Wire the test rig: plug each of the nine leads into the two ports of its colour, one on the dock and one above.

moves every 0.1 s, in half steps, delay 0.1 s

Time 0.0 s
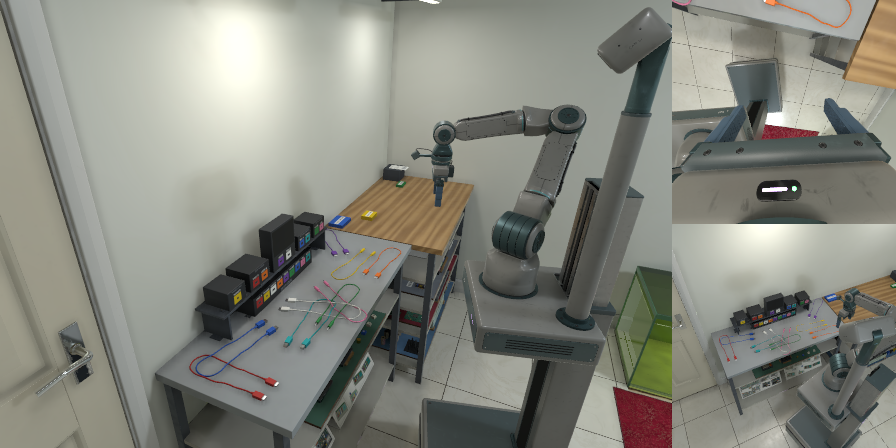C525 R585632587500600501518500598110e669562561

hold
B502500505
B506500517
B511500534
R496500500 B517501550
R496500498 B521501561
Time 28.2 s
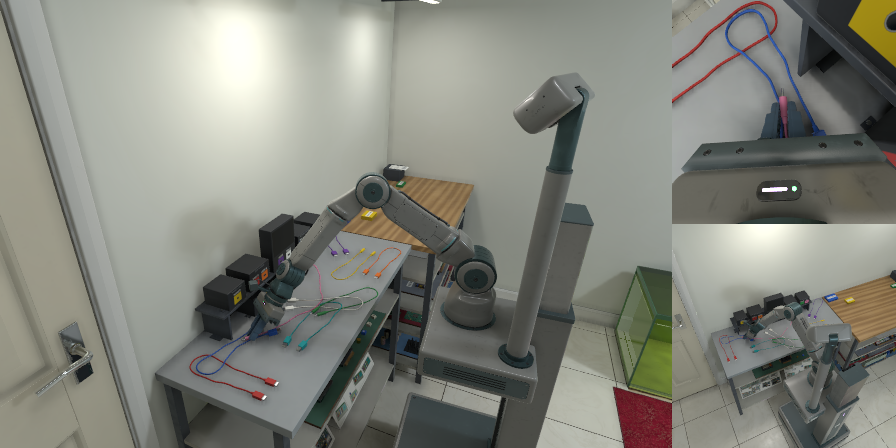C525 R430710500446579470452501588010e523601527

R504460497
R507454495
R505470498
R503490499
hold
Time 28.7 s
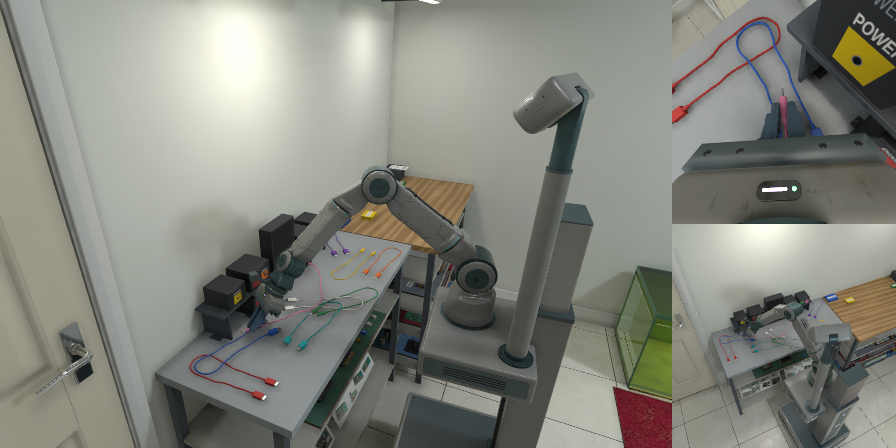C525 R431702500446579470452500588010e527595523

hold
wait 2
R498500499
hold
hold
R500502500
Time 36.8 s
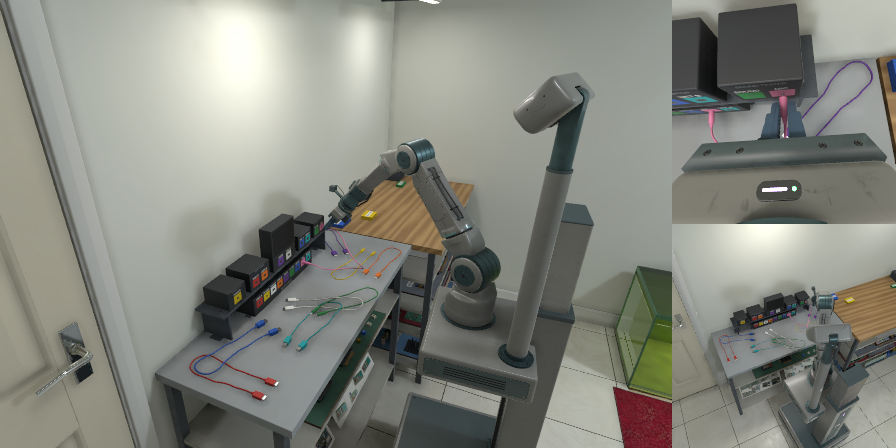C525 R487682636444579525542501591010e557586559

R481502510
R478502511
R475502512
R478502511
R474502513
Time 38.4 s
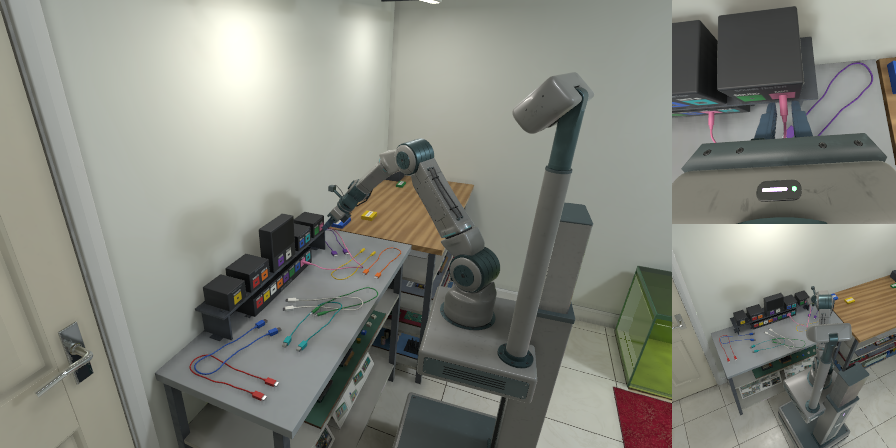C525 R488680635444579526542500591021e559583557

R533452445499494497500
R517478416499486497500
R500510393499480497500
R493530384498474495500
R491534381498470495500
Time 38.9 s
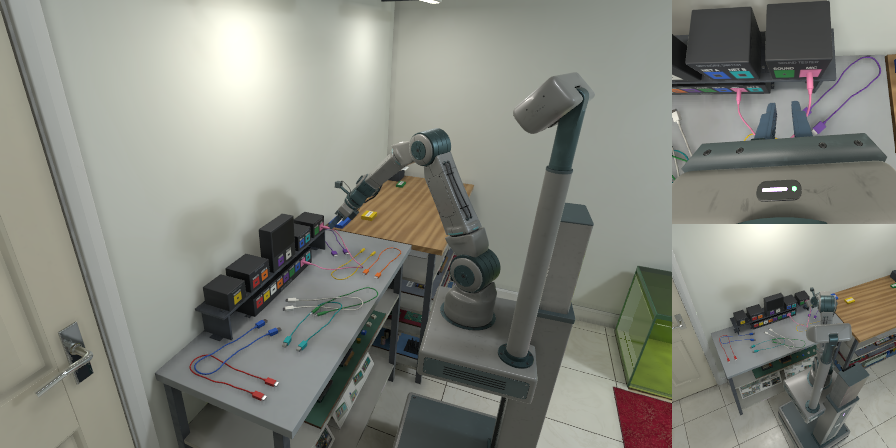C525 R492674615443580519531500595021e567574546

R491534381498470495500
R492532382498470495500
R492534382498470495500
R491534383498470495500
R491534383498470495500e488498480
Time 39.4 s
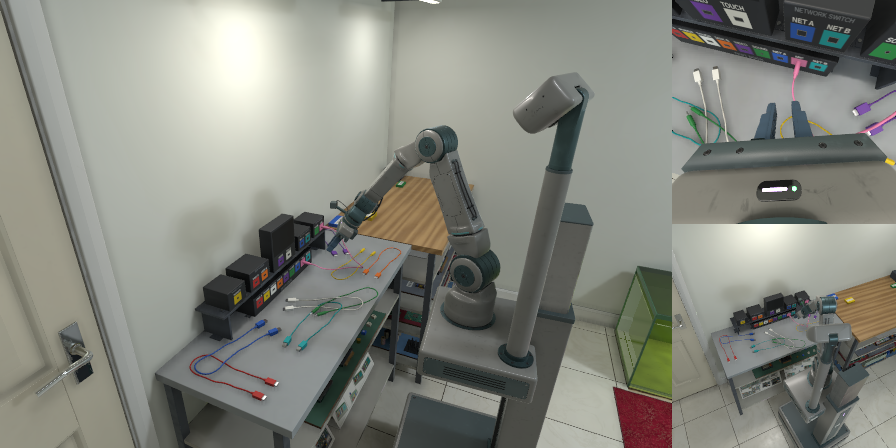C525 R490684583444583503504500600021e569571541

R492534382498470495500
R492534382501470494500
R493534384501470494500
R493534384500472496500
R492534386500476496500
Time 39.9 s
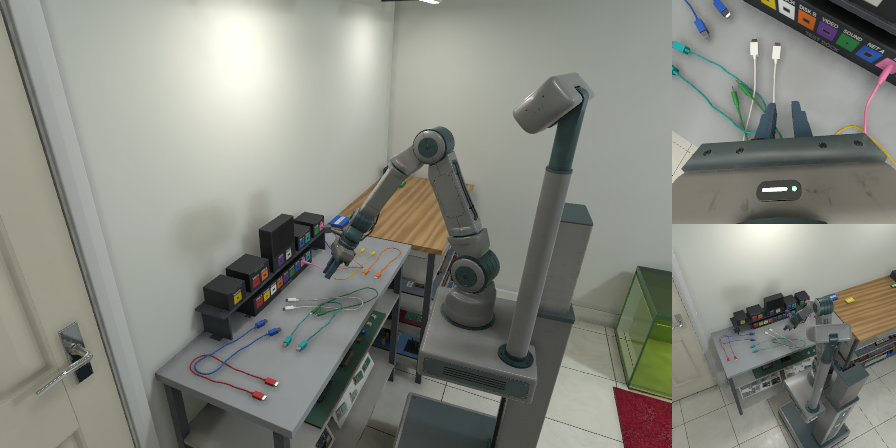C525 R488693551450586488476500597021e564572537

R493530400499484497500
R492530420501490498500
R491534450
R490532476
R495520493
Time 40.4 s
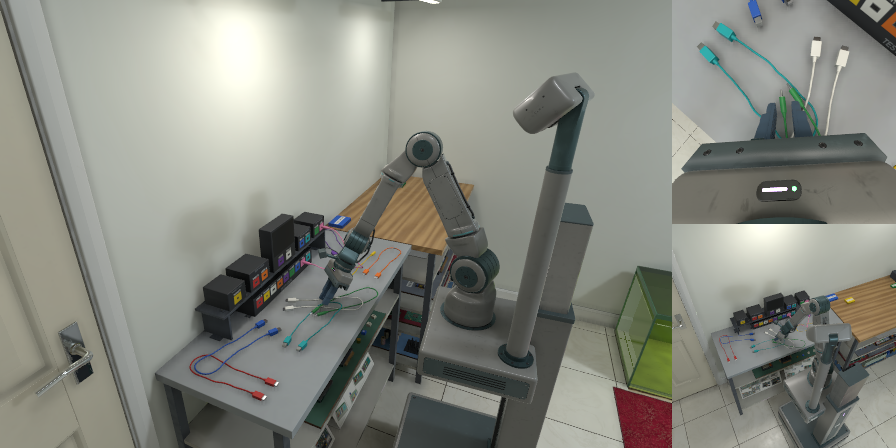C525 R485702530453587483466500594021e558576541

R497506496
hold
hold
hold
hold
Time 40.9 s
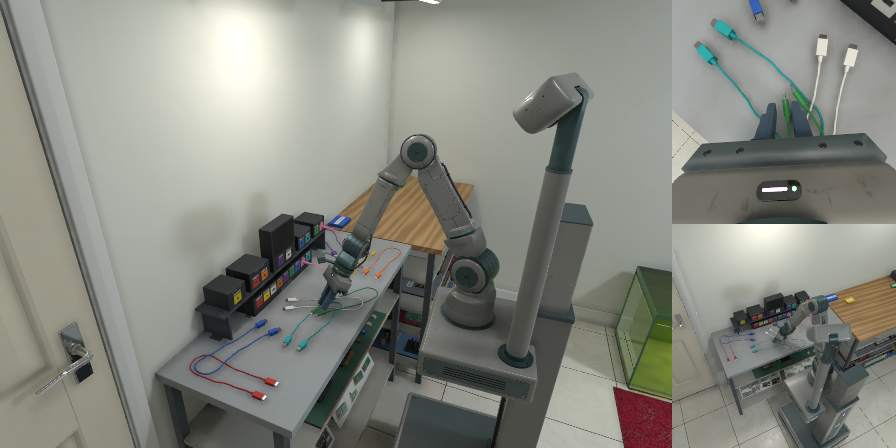C525 R485703529453587483466500594021e556576540

R505508503498496499500
R511516504498494499500
R511524504498494499500
R506526501
R502524501500498500500
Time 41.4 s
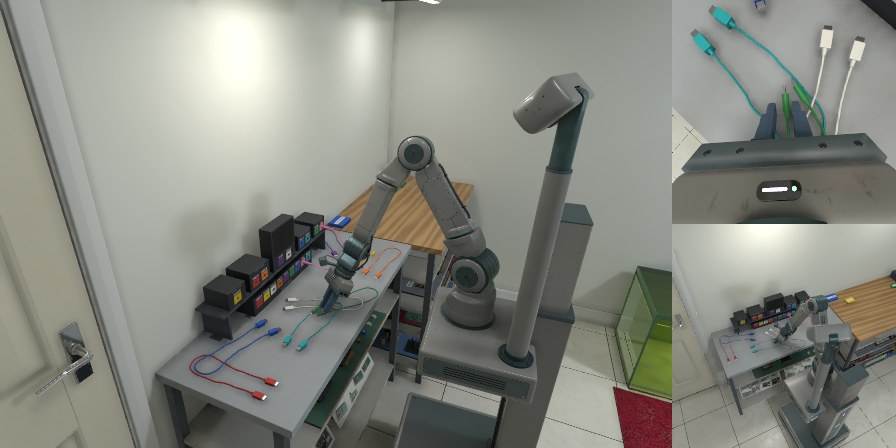C525 R487708530454587480462501592021e554579542

R500518500
R496510498
R491504495
R491500495
R492500498
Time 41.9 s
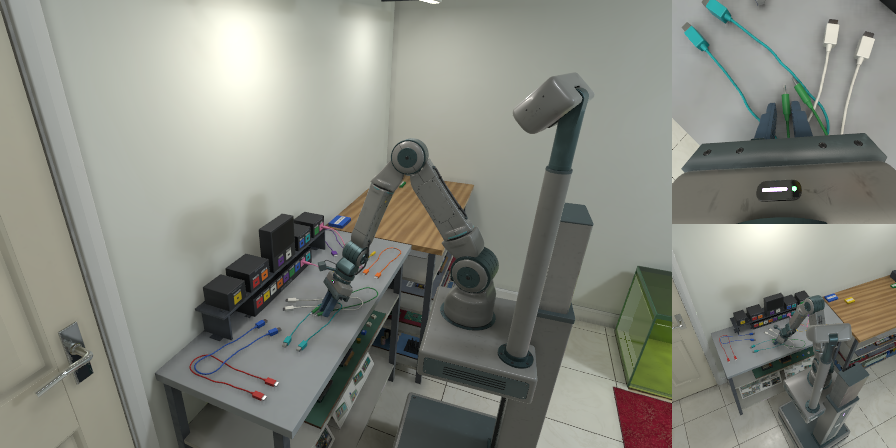C525 R485710529454587480462501592021e550580541

R494502499
R498506499
hold
hold
hold
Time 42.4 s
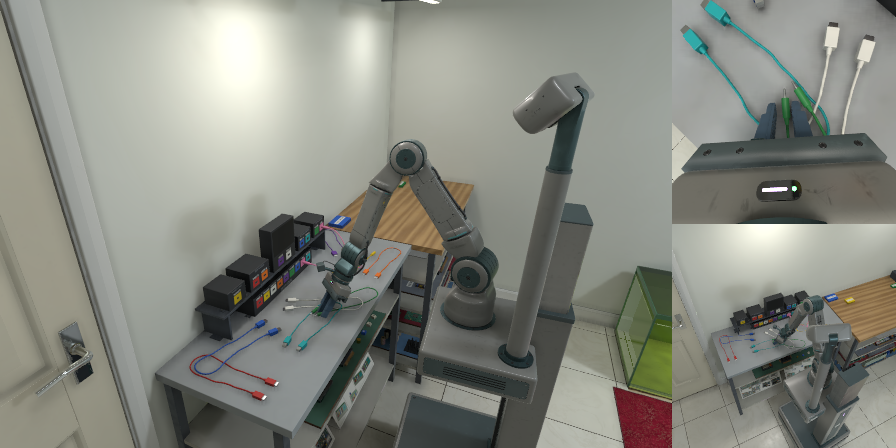C525 R484711529454587480462501592021e549581540

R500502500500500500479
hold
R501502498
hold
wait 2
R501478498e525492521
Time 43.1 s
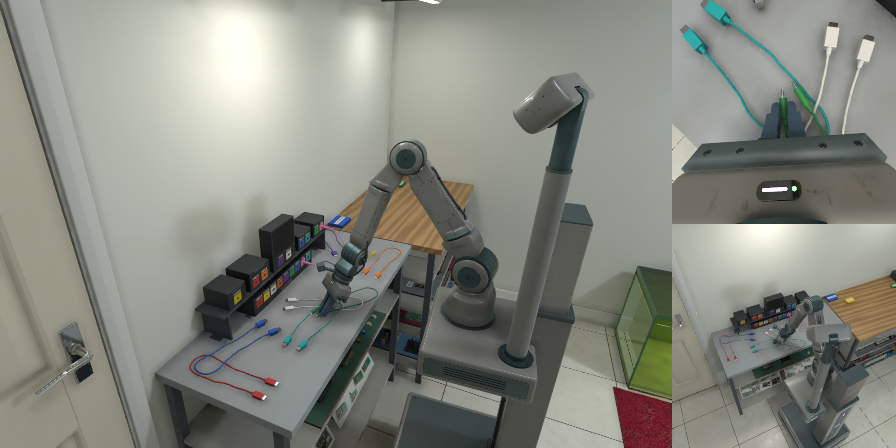C525 R484711529454587481462500592010e549581540

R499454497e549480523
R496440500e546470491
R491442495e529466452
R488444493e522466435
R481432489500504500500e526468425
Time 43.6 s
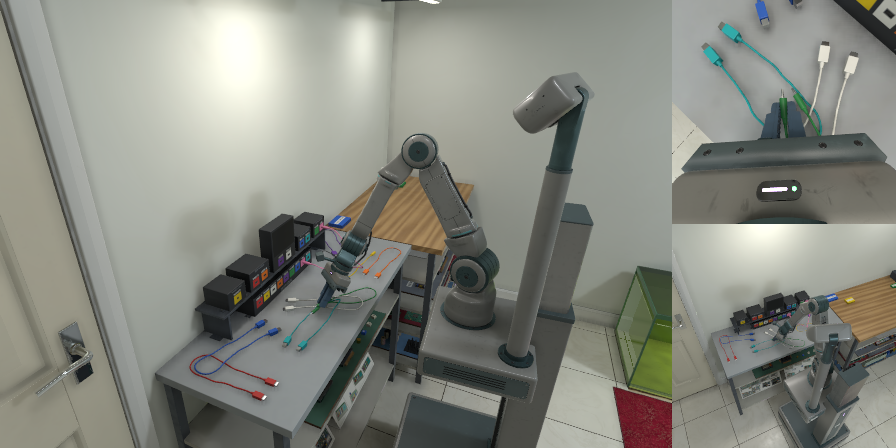C525 R483698528454587480461500592010e559573534

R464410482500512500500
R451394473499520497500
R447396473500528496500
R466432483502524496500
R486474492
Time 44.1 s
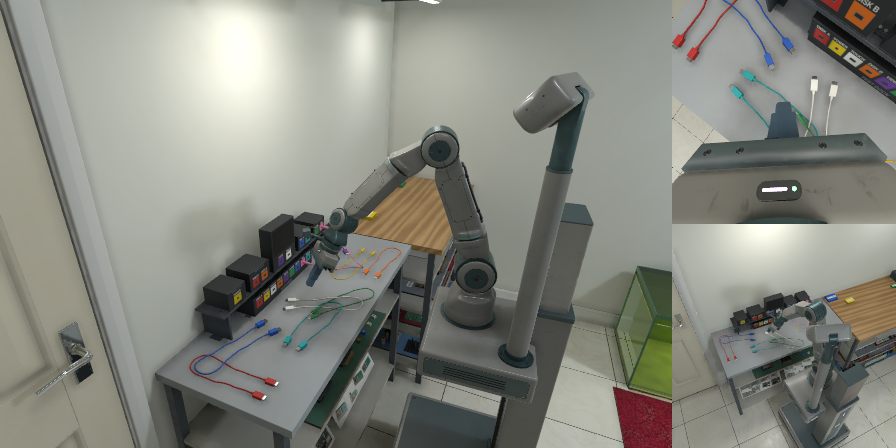C525 R472674523453587488476500597000e567567515

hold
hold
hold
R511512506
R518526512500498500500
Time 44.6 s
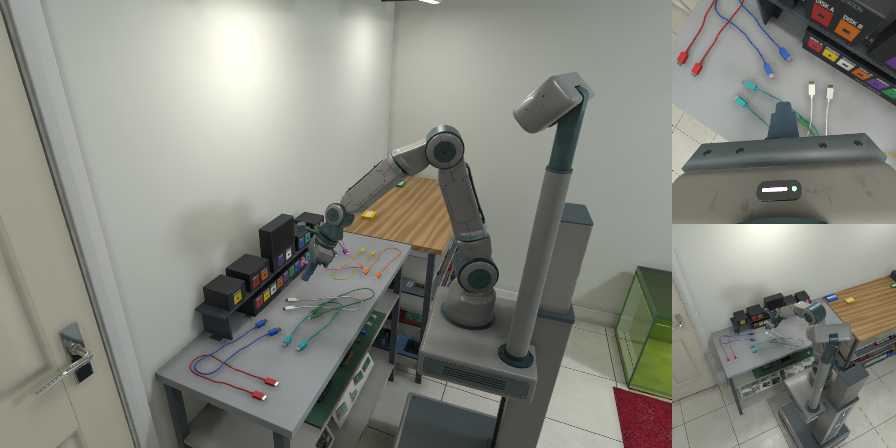C525 R472673522453587490479500598000e567567515

R519546511500488500500
R516566509499476502512
R514580508499466502500
R516582509499458502522
R518572510499460502500
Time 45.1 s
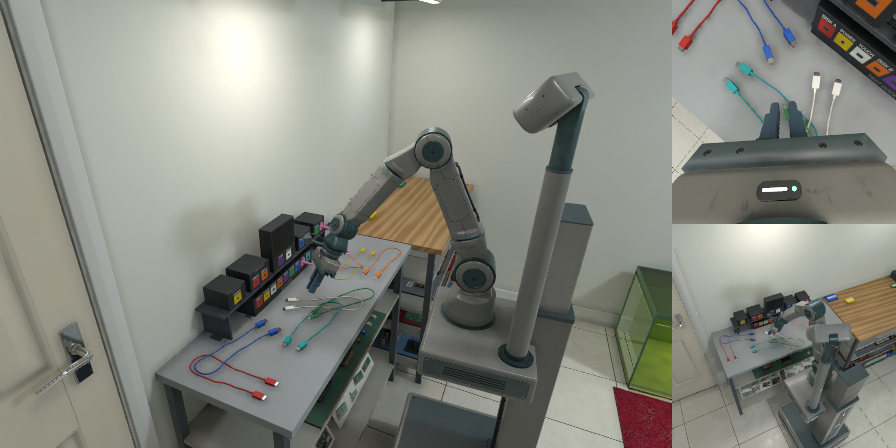C525 R477689525455587480460500592022e558572529

R518560510499468502500
R510548503499482502500
R499536497
R496520498500498500500
hold
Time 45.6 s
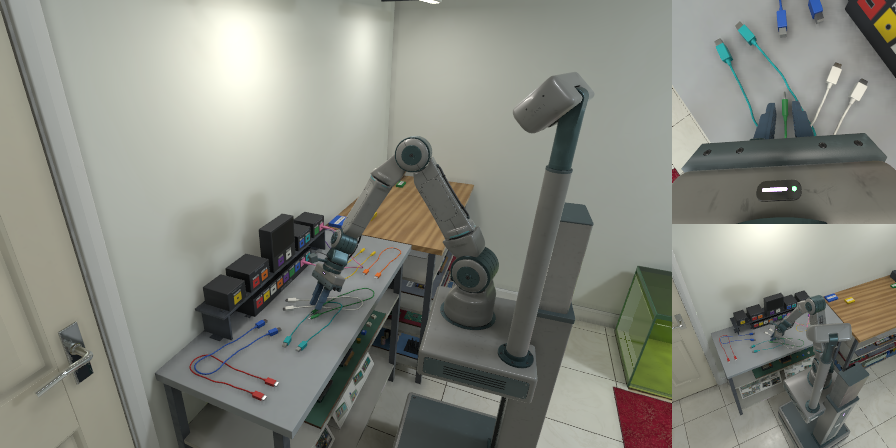C525 R479703526459587471443501582022e552579541

hold
hold
R511504504502504501497
R521510507502508501500
R521520507500510500500
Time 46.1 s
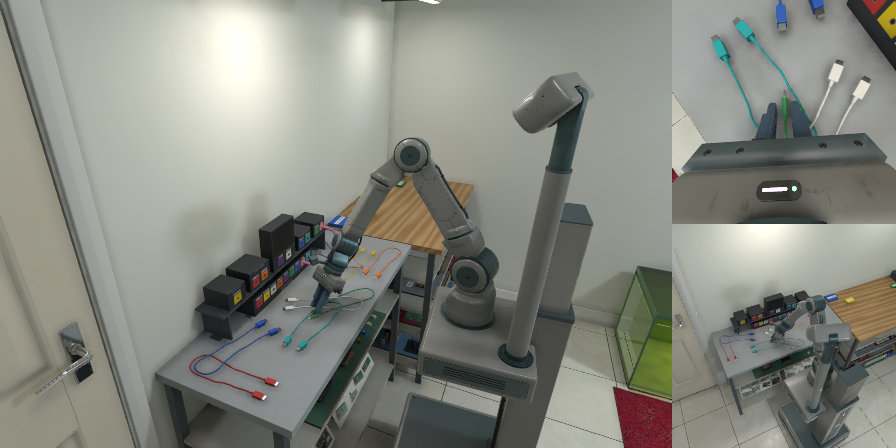C525 R481704527458587473445500584019e553579543

R513530505500508500500
R507530504
R504522502
R494512494
R485504490
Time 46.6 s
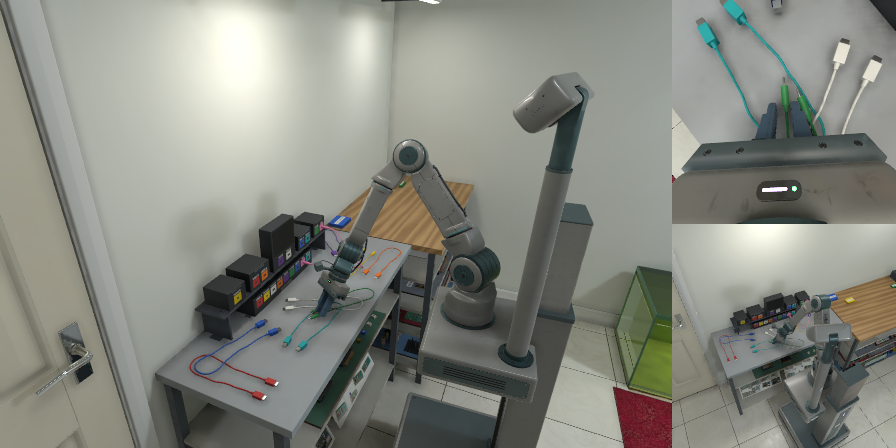C525 R482710528457587474448500586019e553585554

R482500488
R482500490
R489502494
R496506498
hold
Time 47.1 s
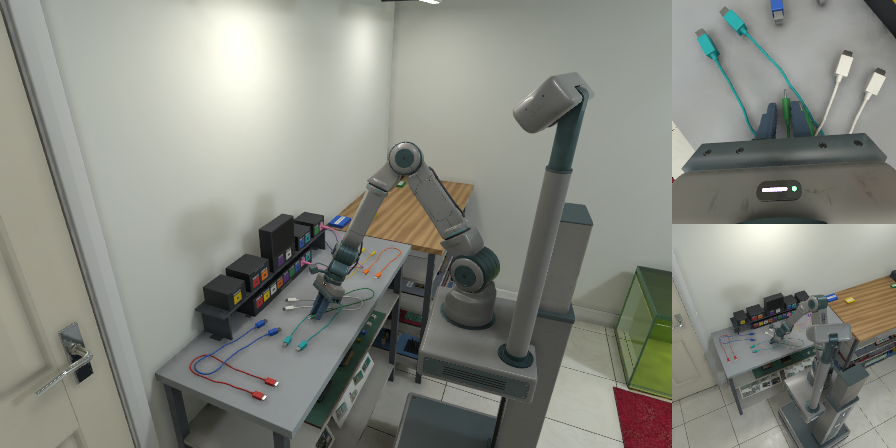C525 R479711525457587474448500586019e550586552

hold
R500500500501500498481
hold
hold
hold
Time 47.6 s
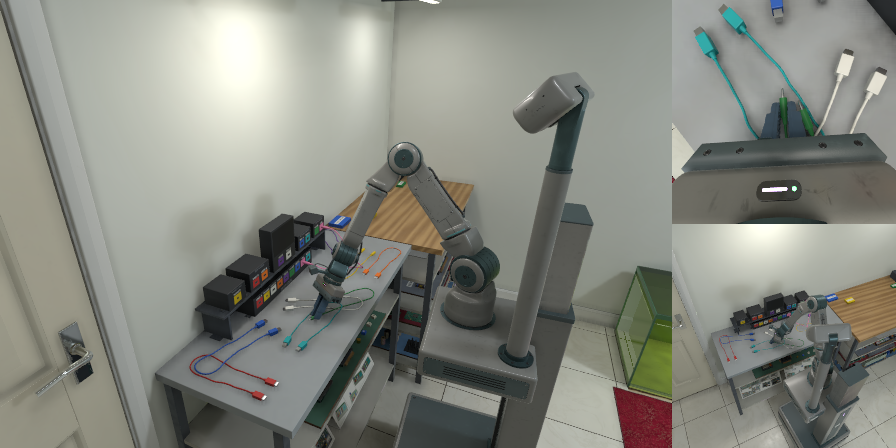C525 R479711525458587475448500586010e549585550

hold
hold
R500478500
R498450499498500499500
R492420493
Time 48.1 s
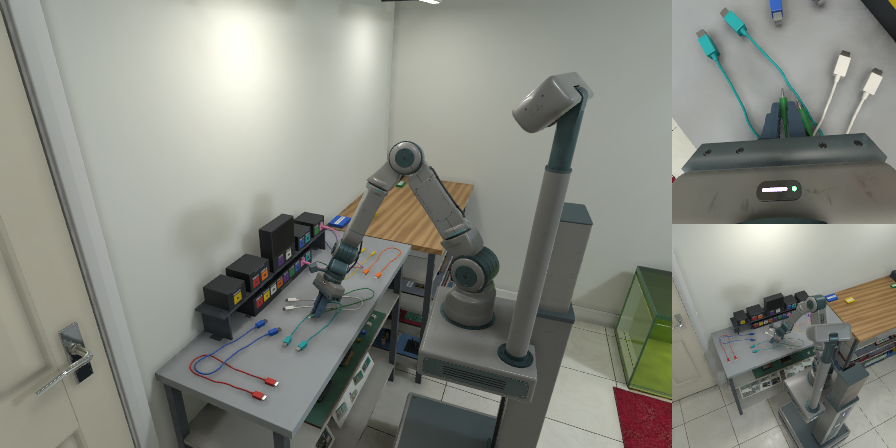C525 R479706525458587474448500586010e550580543

R484404491500502500500
R471392486500506500500
R457386479500510500500
R449382476499518502500
R449382476499524502500
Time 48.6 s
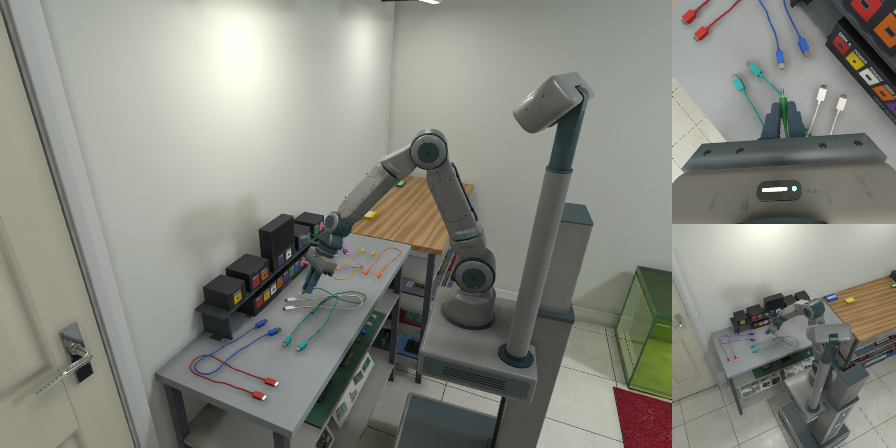C525 R470677521456587477455500589010e562569521

R454382477498528504500
R455380478498532504500
R459378479499534502500
R462378481498534499500
R464378482500534500500
